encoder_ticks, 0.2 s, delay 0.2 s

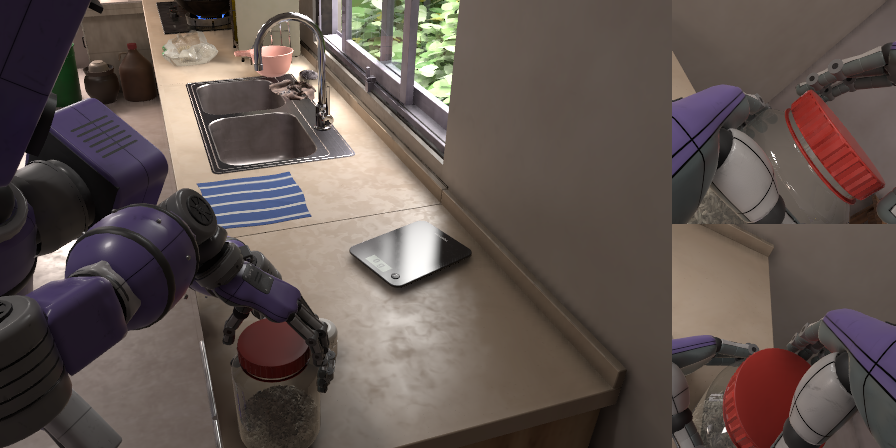R joints 137 3 -94 112 -115 81 -87, 417 152 167, -1 1 -100, 93 36 0, 96, tips 15 -18 120, 21 110 122, 4 110 123, -12 110 120. L joints 4 31 14 130 97 -34 26, 410 159 110, 22 -97 -10, -97 -22 0, 96, tips 15 12 122, 21 -116 118, 4 -116 120, -13 -114 117. Torso joints 339. Camera 782 -361 742, -40 75 -52, 89 47 0
3605,2086,976,3327,736,2969,1056,96,15,-18,120,21,110,122,4,110,123,-12,110,120,2091,2402,2208,3527,3150,1661,2344,96,15,12,122,21,-116,118,4,-116,120,-13,-114,117,339

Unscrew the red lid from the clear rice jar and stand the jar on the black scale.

3613,1941,977,3181,837,3214,1407,96,15,-14,123,21,103,125,4,103,126,-12,102,121,2091,2403,2208,3527,3149,1661,2348,96,15,-38,121,21,-86,125,4,-93,123,-13,-101,121,339
